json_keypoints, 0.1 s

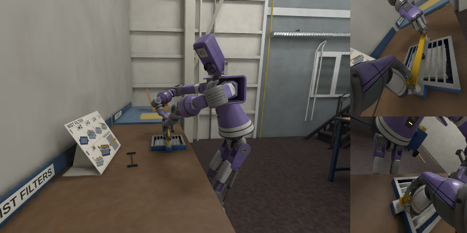R 415 -136 103, -1 0 -100, -69 73 0, 23, tips 13 28 123, 23 66 125, 5 66 124, -10 40 62. L 415 135 104, 0 0 -100, -60 80 0, 23, tips 17 -29 124, 23 -66 125, 6 -67 125, -10 -40 61. Base. Camera 481 1252 465, -9 -98 -19, -100 10 0
{"right": {"points": [415.7, -135.7, 222.9, 429.7, -151.6, 102.8, 400.2, -120.2, 102.9], "thumb": [13.5, 28.2, 123.3], "index": [22.9, 66.4, 124.6], "middle": [5.3, 66.0, 123.9], "ring": [-9.7, 40.5, 62.2]}, "left": {"points": [415.0, 134.7, 223.5, 402.1, 152.5, 103.6, 427.8, 118.1, 103.4], "thumb": [16.6, -28.8, 124.1], "index": [23.0, -66.3, 125.1], "middle": [6.3, -67.1, 124.9], "ring": [-9.8, -40.1, 60.7]}, "base": [0.0, 0.0, 0.000]}

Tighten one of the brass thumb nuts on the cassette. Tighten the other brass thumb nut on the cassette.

{"right": {"points": [413.6, -136.7, 222.9, 419.4, -148.3, 102.8, 407.8, -123.7, 102.9], "thumb": [20.5, 67.2, 105.3], "index": [20.4, 44.3, 116.6], "middle": [5.3, 46.0, 115.9], "ring": [-9.7, 40.5, 59.2]}, "left": {"points": [416.1, 134.8, 223.4, 411.6, 148.6, 103.5, 420.8, 122.1, 103.3], "thumb": [16.6, -56.8, 113.1], "index": [22.0, -51.3, 120.1], "middle": [5.3, -53.1, 119.0], "ring": [-9.9, -41.1, 57.7]}, "base": [0.1, 0.0, 0.000]}
